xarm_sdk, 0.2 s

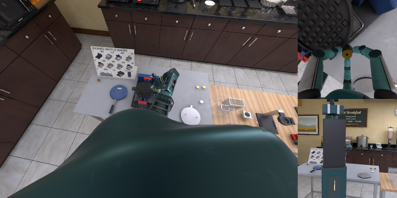R 497 -222 135, 7 9 -99, -20 -97 -11, 34, tips 0 -25 152, 22 13 152, -22 13 153. Base. Camera 89 -19 902, 41 -13 -90, -30 -95 0
arm.set_servo_cartesian([497.2, -221.8, 135.2, -173.9, -3.1, -11.9])
arm.set_gripper_position(194)
arm.move_thumb(0.0, -25.2, 152.3)
arm.move_index(21.7, 12.6, 152.1)
arm.move_middle(-21.9, 12.7, 152.5)
base.move(0.0, 0.0, 0.0)

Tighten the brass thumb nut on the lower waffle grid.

arm.set_servo_cartesian([496.7, -221.3, 136.1, -177.5, -5.7, 16.7])
arm.set_gripper_position(201)
arm.move_thumb(0.0, -25.4, 152.4)
arm.move_index(22.1, 12.6, 152.2)
arm.move_middle(-21.8, 12.4, 152.4)
base.move(-0.3, 0.0, 0.0)
